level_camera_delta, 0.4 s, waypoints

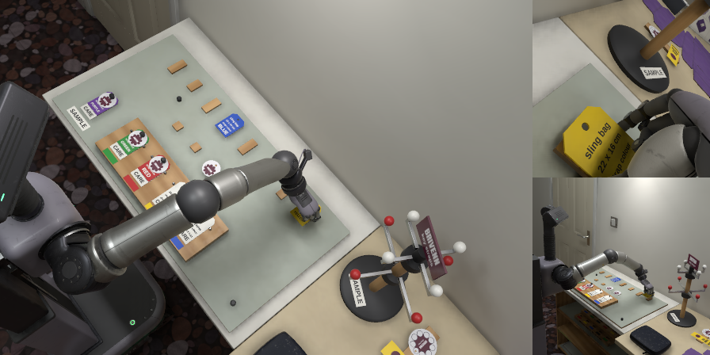R 257 1259 485, 10 99 6, 64 -2 -77, 34, tips 12 6 104, 12 70 105, 5 37 60, -8 34 53. Base. Camera 1314, 10 90 42, 99 -11 0

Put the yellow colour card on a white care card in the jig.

R331481514500500500496t500503500i500497500m500500500r500500500 B500500500
